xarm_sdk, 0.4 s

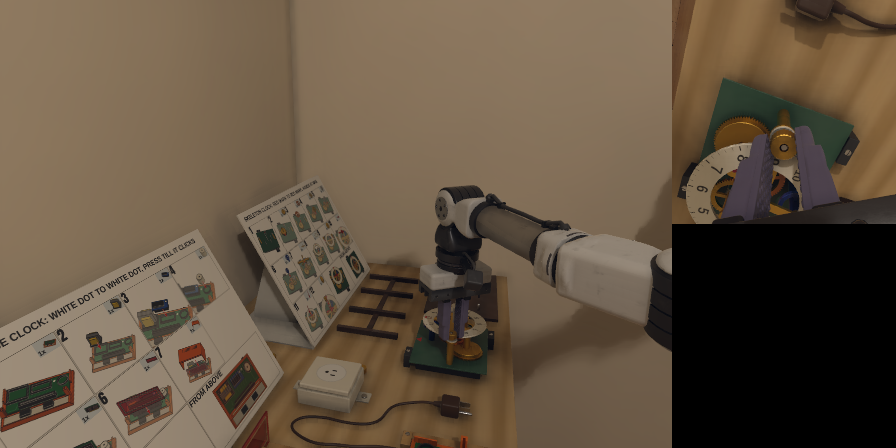R 738 62 888, 1 0 -100, 72 70 1, 18. Base. Camera 570 791 1305, 45 -84 -29, -88 -47 -2
arm.set_servo_cartesian([738.5, 61.6, 887.5, 179.6, 0.2, 134.3])
arm.set_gripper_position(142)
base.move(0.0, 0.0, 0.0)

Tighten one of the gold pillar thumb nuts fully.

arm.set_servo_cartesian([736.2, 60.3, 887.7, 180.0, -0.2, 84.7])
arm.set_gripper_position(68)
